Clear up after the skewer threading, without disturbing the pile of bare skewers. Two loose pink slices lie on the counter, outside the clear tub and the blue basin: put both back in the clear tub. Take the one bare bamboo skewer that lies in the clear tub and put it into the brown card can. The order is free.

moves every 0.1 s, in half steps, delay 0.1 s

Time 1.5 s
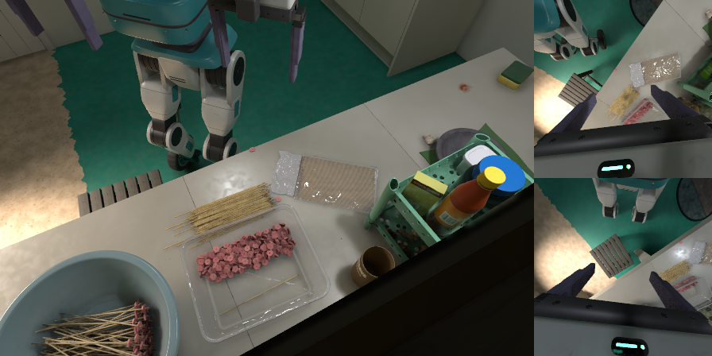C559 R404599392500600500594500466128e339548426 L498609378500600500594500466128e552554428

hold
R500504500 L500504500
R500514500e500514500 L500514500e500514500
R500526500e500528500 L500526500e500528500
R500538500e500538500 L500538500e500538500
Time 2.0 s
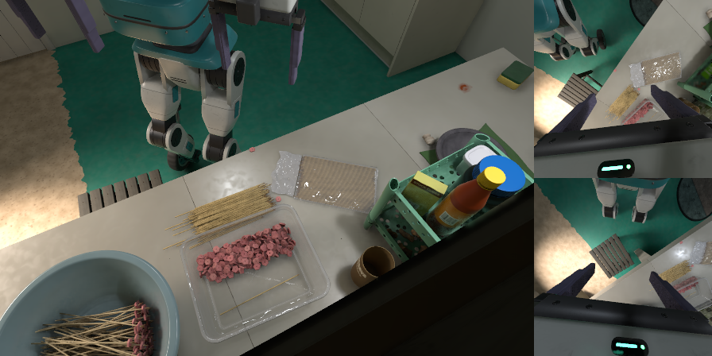C559 R404602392500600500594500466128e339549426 L498611378500600500594500466128e552555428

R500546500e498542499 L500546500e501544498
R500550500e498544499 L500550500e503546499
R500544500e498542499 L500546500e500542500
R500540500e500542500 L500540500e500540500
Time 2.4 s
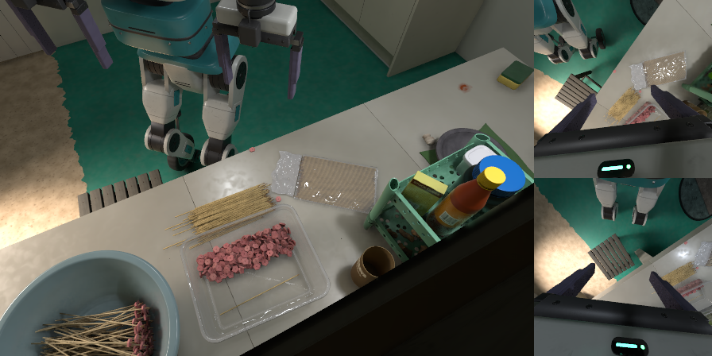C559 R404612392500600500594500466128e339558426 L498622378500600500594500466128e552564428

R500540500e500540500 L500538500e500540500
R500538500e500538500 L500536500e500538500
R500538500e500538500 L500538500e500538500
R500538500e500540500 L500540500e500538500
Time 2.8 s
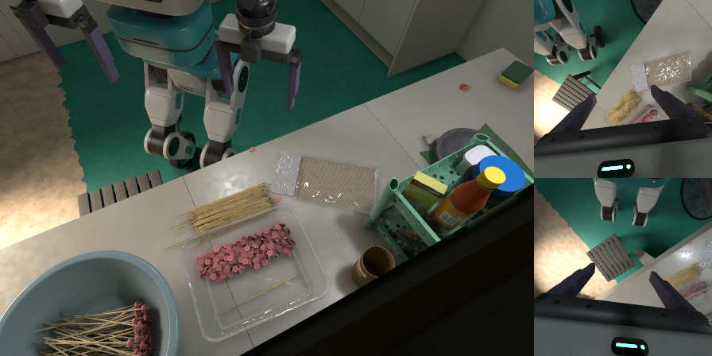C559 R404621392500600500594500466128e339569426 L498631378500600500594500466128e552575428

R500538500e500540500 L500538500e500538500
R500538500e500538500 L500538500e500538500
R500536500e500536500 L500536500e500538500
R500536500e500536500 L500536500e500536500
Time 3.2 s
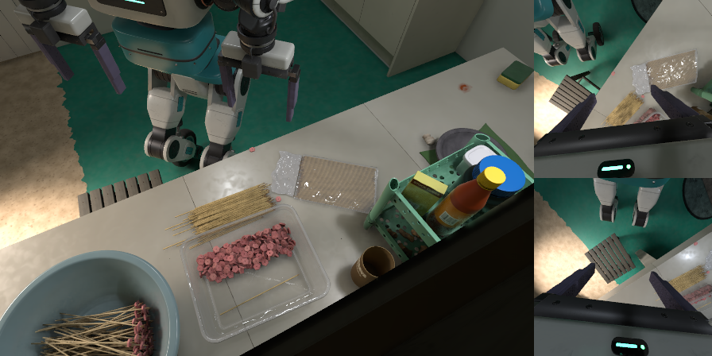C559 R404629392500600500594500466128e339575426 L498639378500600500594500466128e552582428

R500536500e500536500 L500536500e499536502
R500532500e502536501 L500532500e499534502
R500522500e503528503 L500522500e497528501
hold
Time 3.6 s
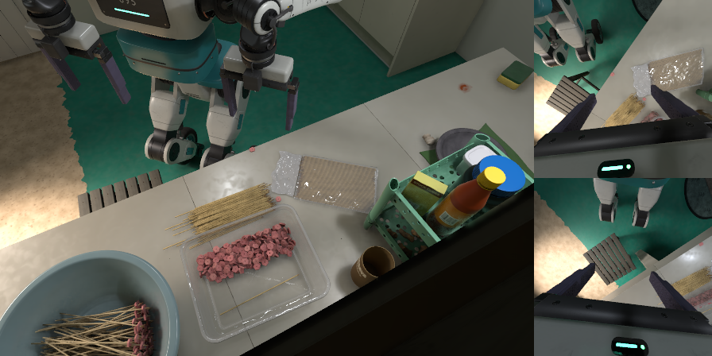C559 R404637392500600500594500466128e339585426 L498646377500600500594500466128e552591428

hold
hold
hold
hold
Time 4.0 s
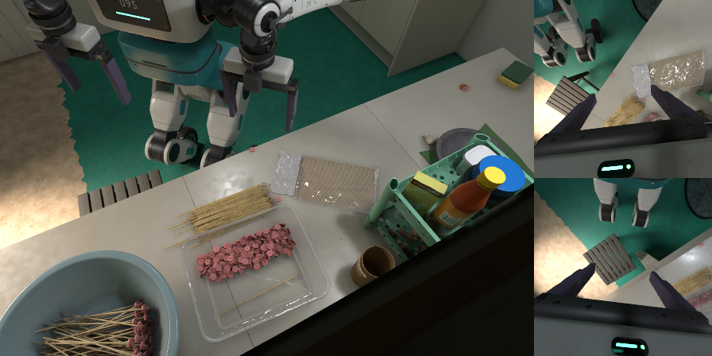C559 R404637392500600500594500466128e339585426 L498646378500600500594500466128e552591428

hold
L502502501500498500500
L503504503500490500500
L504508506502482501500e507512505
L505514508501472503500e509522505
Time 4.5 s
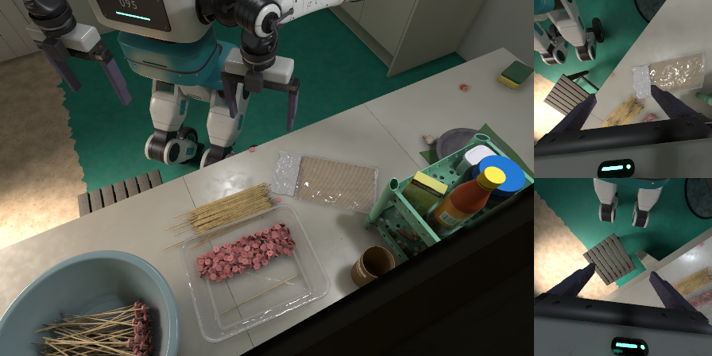C559 R404637392500600500594500466128e339585426 L498647378500600500596500471128e552591429

L505518510501464503500e511528506
L503520514502458501500e511530504
L501522515504452501500e510534502
L496526516504448501500e509536499
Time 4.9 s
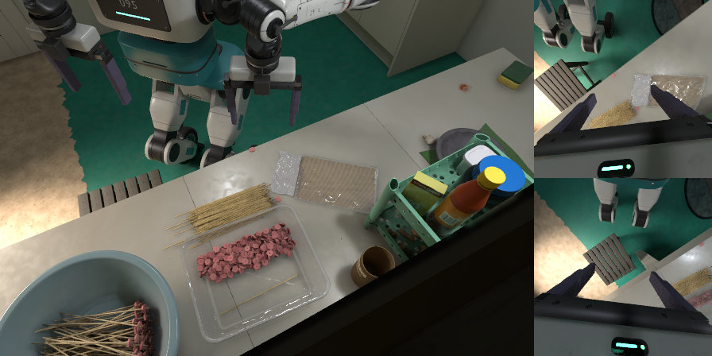C559 R404636392500600500594500466128e339585426 L499651381498600501600502500128e554597430

L494526515504446501500e508540496
L488526515502446501500e505542491
L484524513503448499500e505540487
L483522513503450499500e499536480
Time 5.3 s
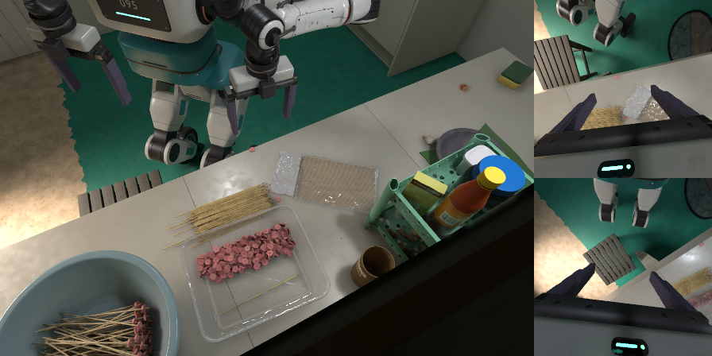C559 R404637392500600500594500466128e339585426 L497657384497600502592503540128e556605429

L481520510503452499500e499532480
L482516508501456496500e496526475
L483512506500462496500e494520475
L485510505499468497500e494514481
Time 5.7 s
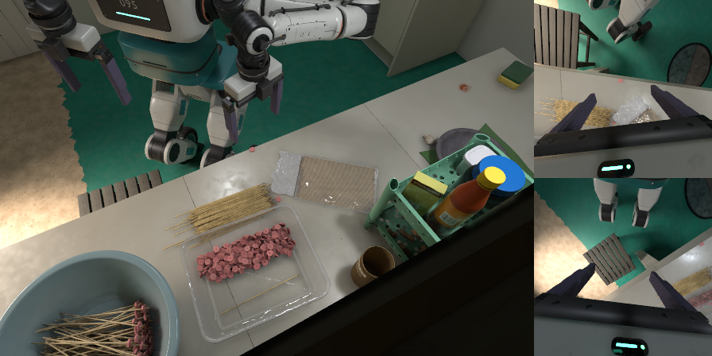C559 R404636392500600500594500466128e339585426 L493661386498600502572500569128e556612425

L488508504499474497500
L491506501499480497500
L494504500498486499500
hold
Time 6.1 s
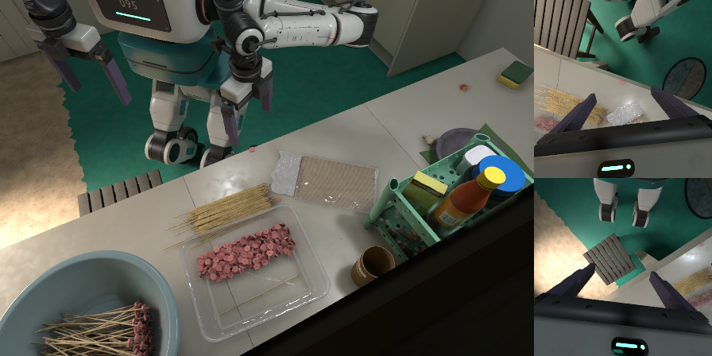C559 R404637392500600500594500466128e339585426 L491662386500600500558500582128e554615421

L499500502500498500500
hold
hold
L500506500500502500460
L500514500500500500460
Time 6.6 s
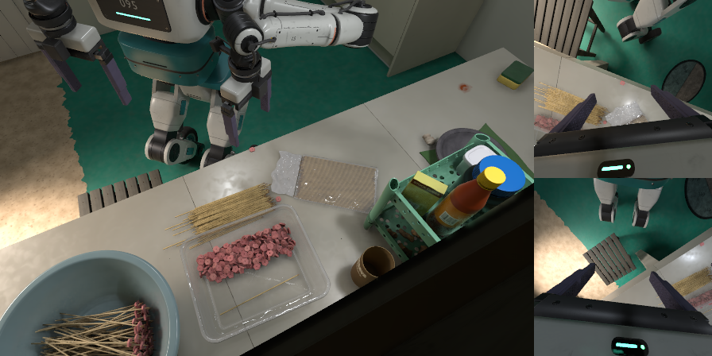C559 R404637392500600500594500466128e339585426 L491662387500600500557500582128e554615421

L500522500500500500460
L500528500
L500530500500500500460
L500530500500500500460
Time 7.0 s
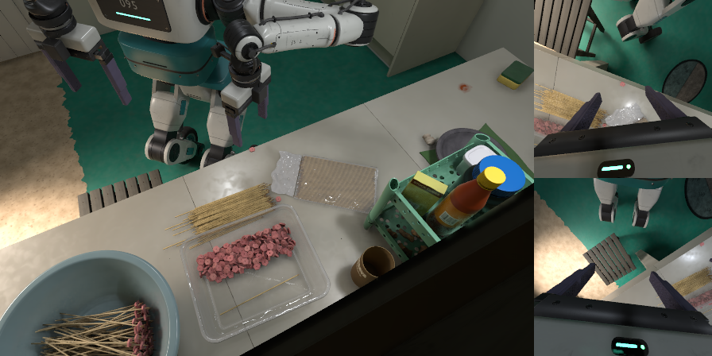C559 R404637392500600500594500466128e339585426 L491667387500600500557500582092e555614422

L500530500500500500460
L500528500500500500460
L500528500500500500478
L501528498
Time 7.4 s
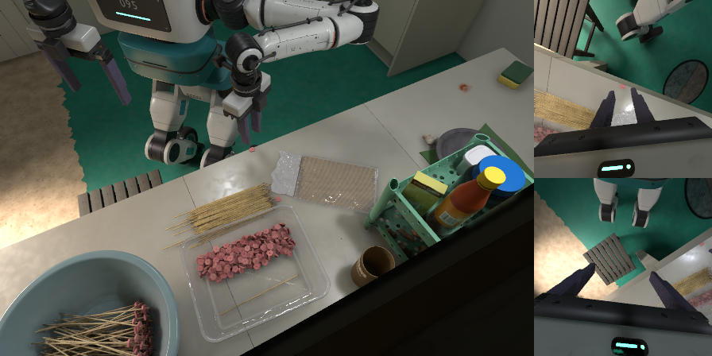C559 R404637392500600500594500466128e339585426 L491673387500600501557499582027e555614423

L500530500
L500528500
L500524500
L500516500
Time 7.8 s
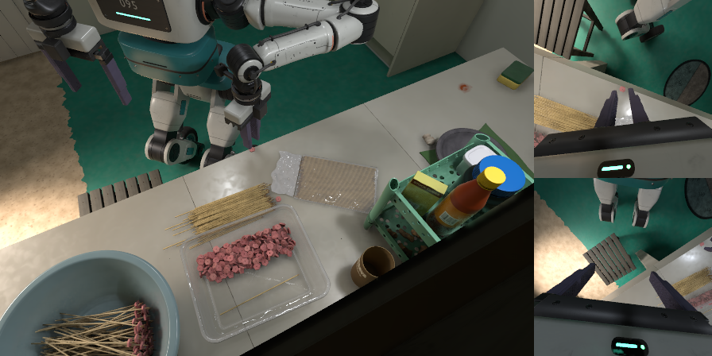C559 R404637392500600500594500466128e339585426 L491680387500600500557500582026e556614424

L500508500
hold
hold
hold
L500502500
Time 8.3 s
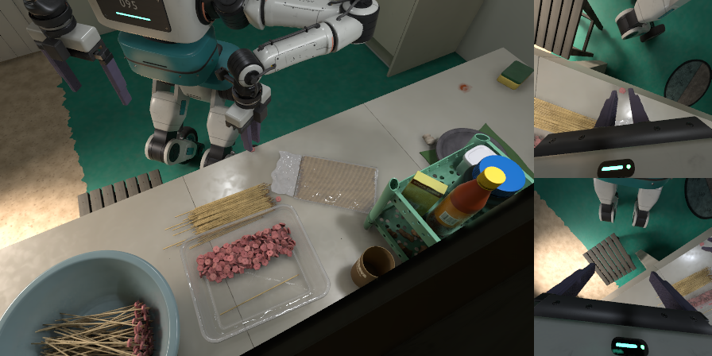C559 R404637392500600500594500466128e339585426 L491682387500600500557500582026e556614424

L498508499
L498510499
L499510497
L501510498
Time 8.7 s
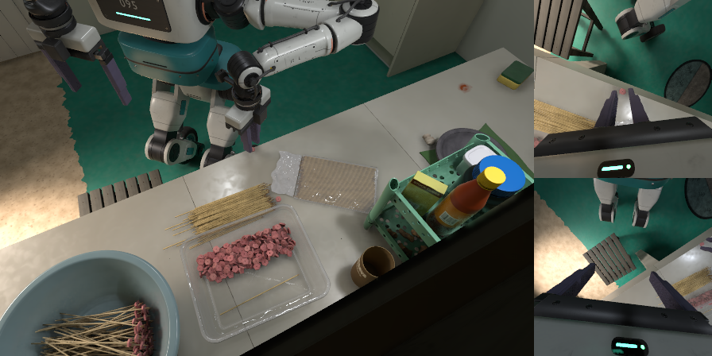C559 R404637392500600500594500466128e339585426 L490684387500600500557500582026e555614424

L500510500
L500510500
L500510500
L500510500
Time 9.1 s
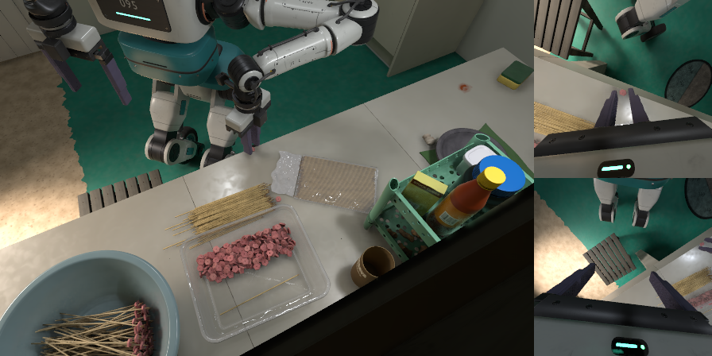C559 R404637392500600500594500466128e339585426 L490686386500600500557500582026e555614424

L500510500
L500510500
L500510500
L500510500
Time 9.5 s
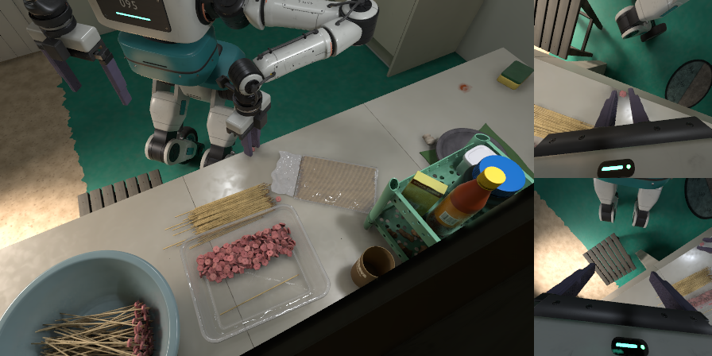C559 R404637392500600500594500466128e339585426 L490688386500600500557500582025e555614423

L500500500
hold
hold
hold
hold
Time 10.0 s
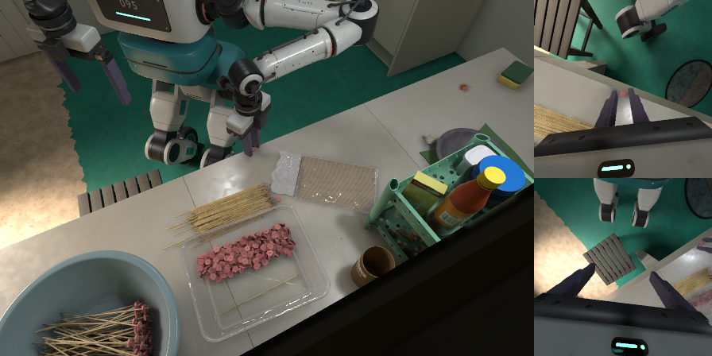C559 R404637392500600500594500466128e339585426 L490688386500600500557500582026e555614423

hold
L500500500500500500488
hold
hold
L500498500
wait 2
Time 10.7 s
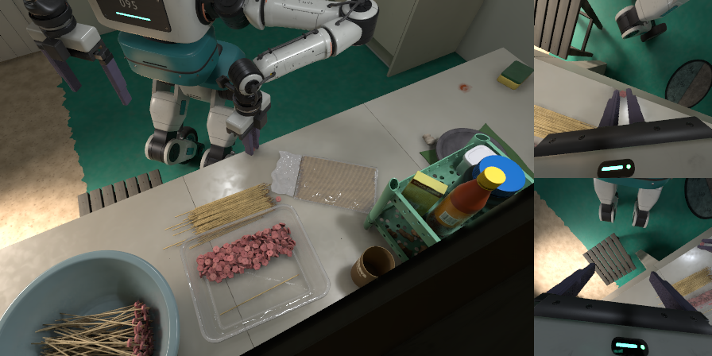C559 R404637392500600500594500466128e339585426 L490688386500600500557500582016e555614423

hold
L500492500
L500484500
L500472500
L500466500
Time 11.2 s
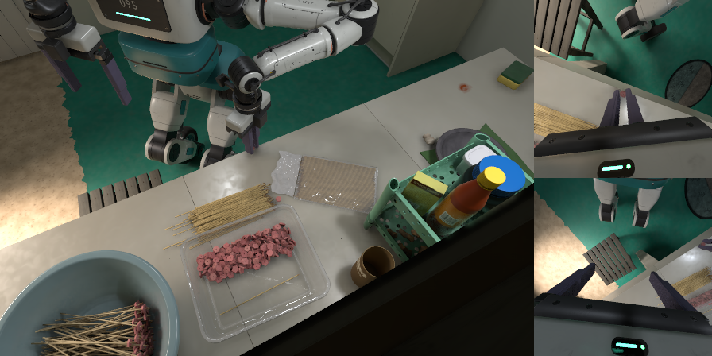C559 R404637392500600500594500466128e339585426 L490686386500600500557500582014e555614424

L500478500
L500494500
hold
hold
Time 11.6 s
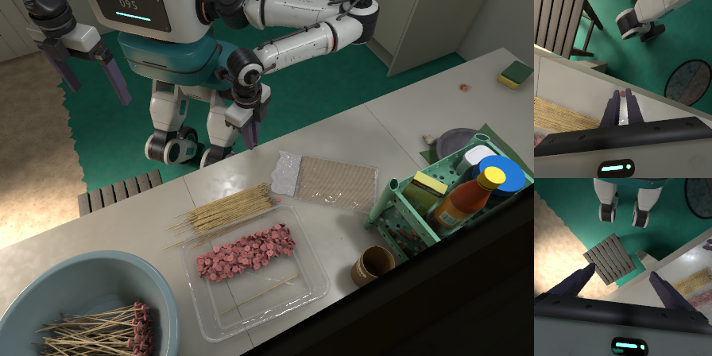C559 R404637392500600500594500466128e339585426 L490681386500600500557500582014e555614424

L502492490
L506482477
L512464455498498499500
L517452436497496497500
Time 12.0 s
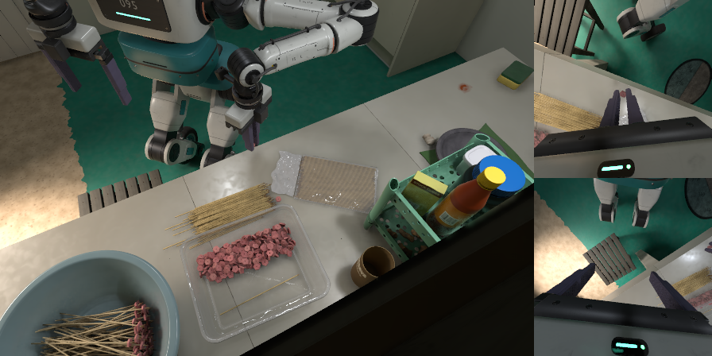C559 R404637392500600500594500466128e339585426 L491679383500600500557500582014e555614423

L519446420
L522446410498498495500
L525452403498496495500
L525462398497496497500
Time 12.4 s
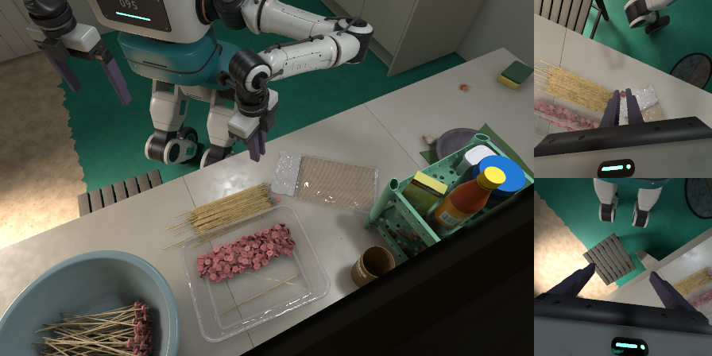C559 R404637392500600500594500466128e339585426 L496667365502600499555500583014e551619413

L525474396497496497500
L528482395496496494500e459508444
L529490393496498494500e459490449
L527496391496498494500e457480450
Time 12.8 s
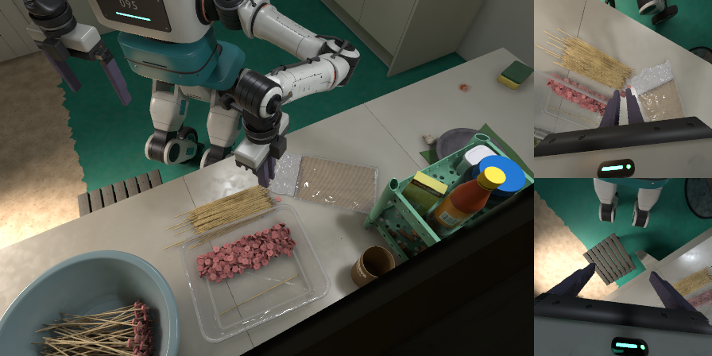C559 R404637392500600500594500466128e339585426 L501661342504600498552499585014e542624400

L528500389494496493500
L528502389
L527512391493496495500
L528528395494496493500
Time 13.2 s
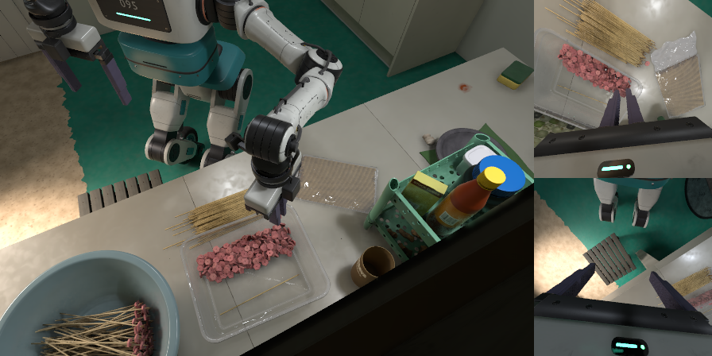C559 R404637392500600500594500466128e339585426 L507661319506600497551499586014e530621388

L524552411495496492500
L520574428494496493500
L515584452494498493500
L509584476494498493500
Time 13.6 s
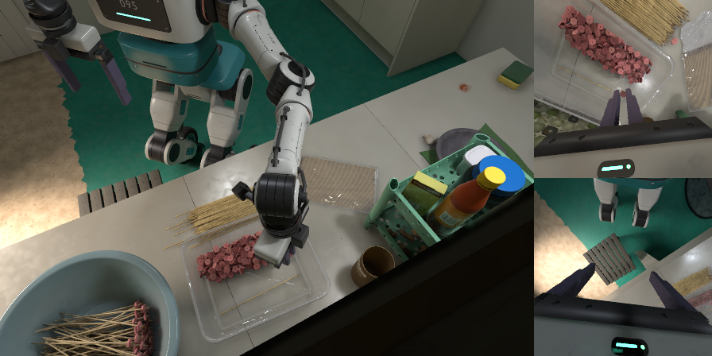C559 R404637392500600500594500466128e339585426 L511674302509599496548499588014e514620378

L504564489
L502540494496498499509
L501518498
hold
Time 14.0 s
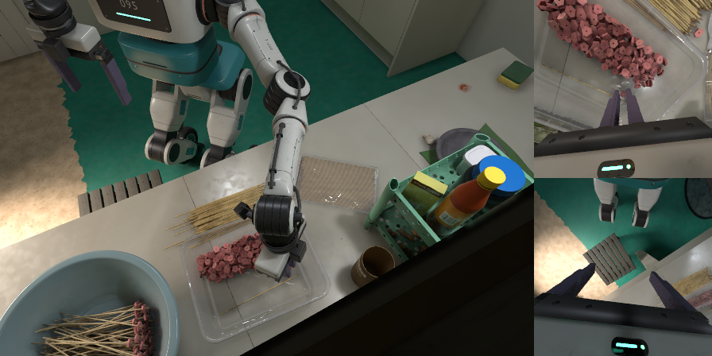C559 R404637392500600500594500466128e339585426 L512686299512599494547500588024e512626378

hold
hold
hold
hold
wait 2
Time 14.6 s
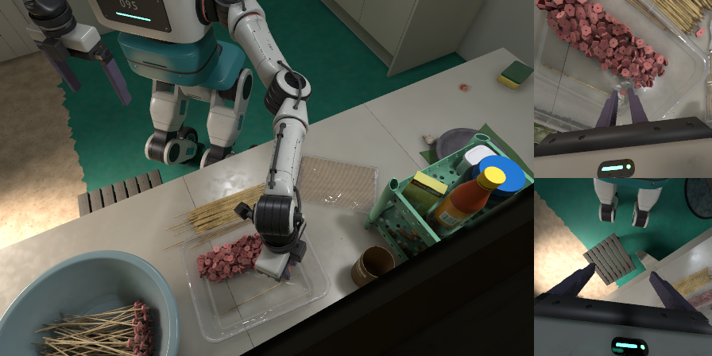C559 R404637392500600500594500466128e339585426 L512686299512599494547500589023e513626378

hold
hold
hold
hold
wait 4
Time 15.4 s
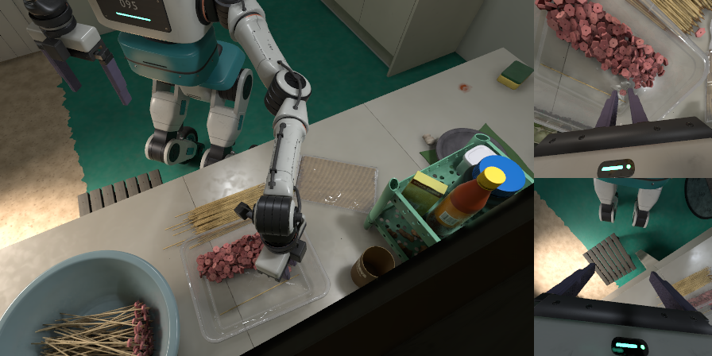C559 R404637392500600500594500466128e339585426 L512686299512599494547500589023e513626378

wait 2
L500488500
L500474500500496500500
L500450500500492500500
L499428502500490500500
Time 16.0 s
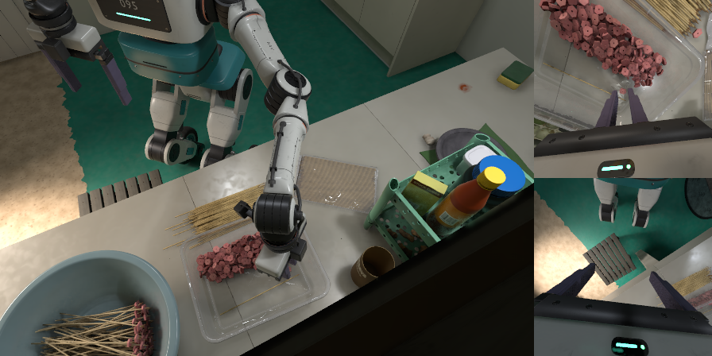C559 R404637392500600500594500466128e339585426 L512683299512599494545500589023e513625378

Re500498500 L499414508501486503500e493452495
L498414516501482503500
L497436537501476503500
L498464559503470503500
